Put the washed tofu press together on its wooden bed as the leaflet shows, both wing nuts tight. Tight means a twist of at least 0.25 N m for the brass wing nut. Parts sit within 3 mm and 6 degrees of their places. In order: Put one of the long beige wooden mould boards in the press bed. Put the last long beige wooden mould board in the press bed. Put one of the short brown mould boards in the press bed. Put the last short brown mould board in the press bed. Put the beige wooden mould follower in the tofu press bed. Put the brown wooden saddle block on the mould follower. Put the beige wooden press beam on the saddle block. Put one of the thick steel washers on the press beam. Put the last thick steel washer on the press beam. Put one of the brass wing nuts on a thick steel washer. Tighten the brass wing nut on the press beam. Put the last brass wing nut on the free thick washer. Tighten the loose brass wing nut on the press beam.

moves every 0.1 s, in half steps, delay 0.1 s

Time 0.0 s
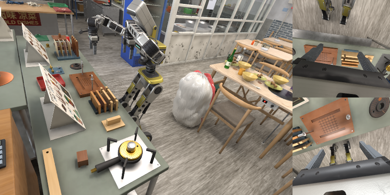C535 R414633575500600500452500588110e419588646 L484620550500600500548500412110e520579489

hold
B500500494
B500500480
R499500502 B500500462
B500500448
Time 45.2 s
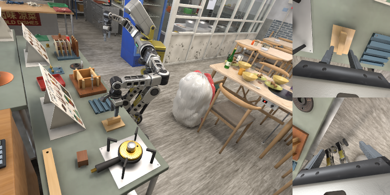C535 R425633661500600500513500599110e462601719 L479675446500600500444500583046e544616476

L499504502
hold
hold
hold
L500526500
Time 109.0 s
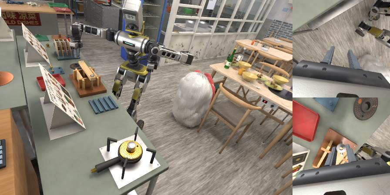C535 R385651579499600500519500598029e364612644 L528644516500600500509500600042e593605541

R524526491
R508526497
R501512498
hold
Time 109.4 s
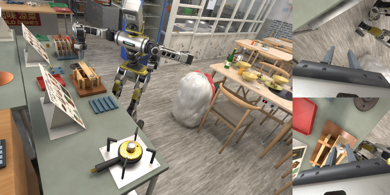C535 R390654577500600500519500598029e364613642 L528644516500600500509500600042e593605541

hold
hold
R499506502
R499514502
R500514500
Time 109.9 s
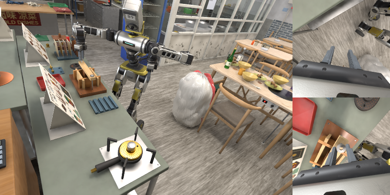C535 R390655577500600500519500598029e364613643 L528644516500600500509500600042e593605541

R500510500
R500510500
R500512500
hold
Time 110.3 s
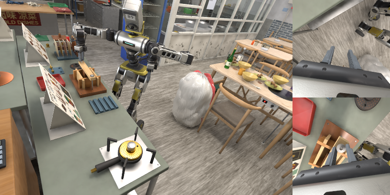C535 R390658577500600500519500598029e364614643 L528644516500600500509500600042e593605541

R500502500
hold
hold
R500506500
R500512500
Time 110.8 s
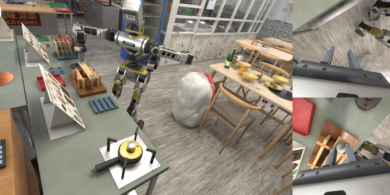C535 R390659577500600500519500598029e364614643 L528644516500600500509500600042e593605541

R500512500
R500506500499500497511
R500502500
R500500500500500500500
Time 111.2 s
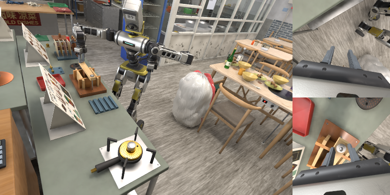C535 R390661577501600500519500598040e364614644 L528644516500600500509500600042e593605541

hold
hold
hold
R494478499500502500500
R482460501500506500500e501484503 Le498500499
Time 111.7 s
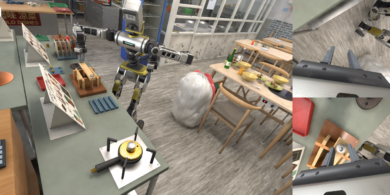C535 R390660577501600500519500598040e364614643 L528644516500600500509500600042e593605541

R446474498500518500500e501488518
R407498498500532500500
R389512499500540500500
R387518498500540500500
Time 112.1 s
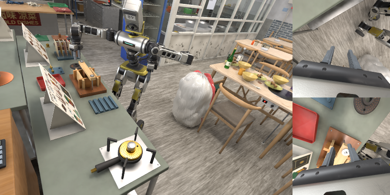C535 R378656576501600500533500595040e364613646 L528644516500600500509500600042e593605541

R386520496501540503500
R385522498501542503500
R385526498499542502500
R390530497499540502500
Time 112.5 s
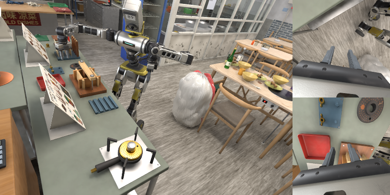C535 R350660576501600500563499578040e364614646 L528644516500600500509500600042e593605541

R400540498499534502500
R417550496499528502500
R438562497499522502500
R460570498499514502500
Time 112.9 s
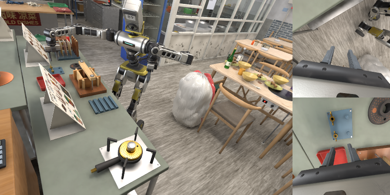C535 R330670576501600500580499560040e363617639 L528644516500600500509500600042e593605541

R481566498499508502500e499510487
R494554499
R498530499
R500514500
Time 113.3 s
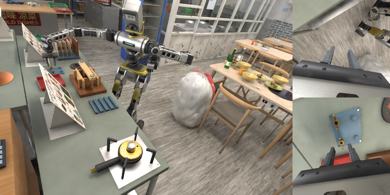C535 R326683576500600500583500555040e364619637 L528644516500600500509500600042e593606541

hold
hold
hold
R502520501
R503538499
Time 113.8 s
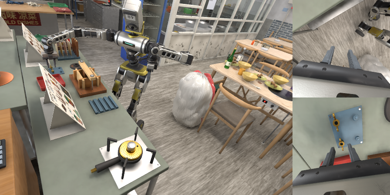C535 R326684575500600499583500556040e364620637 L528644516500600500509500600042e593605541

R501544498
R500538500
R500526500
R501512498
